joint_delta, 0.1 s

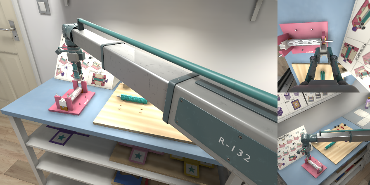R joints 39 90 267 264 0 -91 -43, 820 -623 125, 0 0 -100, 7 -100 0, 20. Torso joints 635. Base. Camera 325 109 529, 17 -84 -52, -97 -23 5

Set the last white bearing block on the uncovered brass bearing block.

R501498500500504503495480 B500500500
